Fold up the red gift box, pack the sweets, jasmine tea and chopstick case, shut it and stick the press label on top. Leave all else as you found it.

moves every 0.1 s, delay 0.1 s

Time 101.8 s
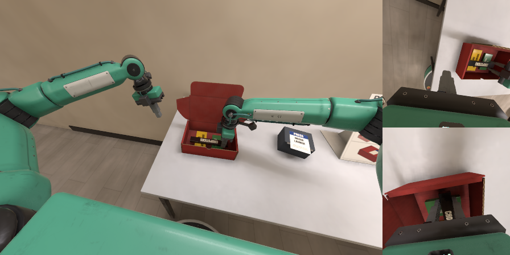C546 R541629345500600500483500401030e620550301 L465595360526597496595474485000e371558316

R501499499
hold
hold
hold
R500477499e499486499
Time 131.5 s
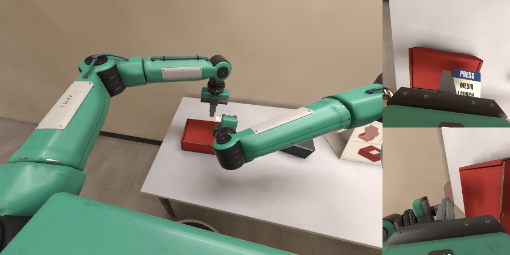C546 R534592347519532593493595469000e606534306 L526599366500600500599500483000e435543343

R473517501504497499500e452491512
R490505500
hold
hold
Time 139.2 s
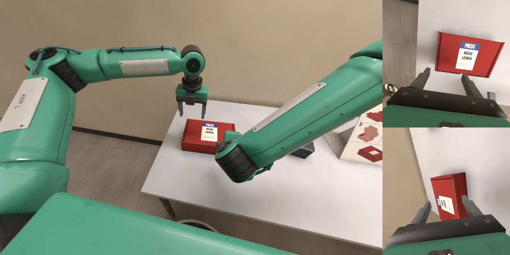C546 R539599325520569570489572432080e597498291 L499585353500600500599500483080e407535336

hold
L500500500
hold
hold
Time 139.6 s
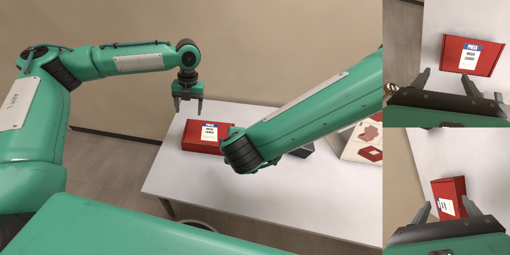C546 R540598325520570568488571431080e597497291 L499585353500600500599500483080e407535336

R500500498 L501499498
L502499498
hold
hold
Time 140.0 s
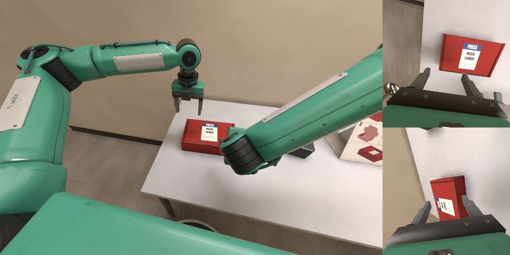C546 R540598325520570568488571431080e597498291 L499584353500600500599500483080e408535336

hold
hold
hold
hold
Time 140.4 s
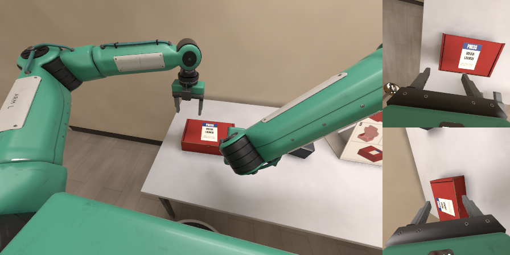C546 R540598325520570568488571431080e597498291 L499584353500600500599500483080e408535336

hold
hold
hold
hold
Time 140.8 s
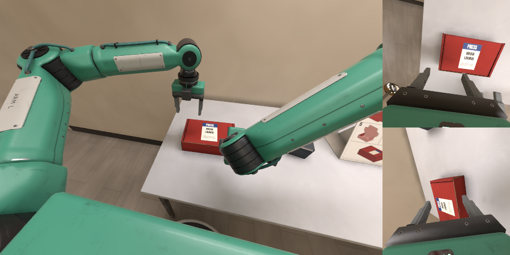C546 R540598325520570568488571431080e597498291 L499584353500600500599500483080e407535336

done
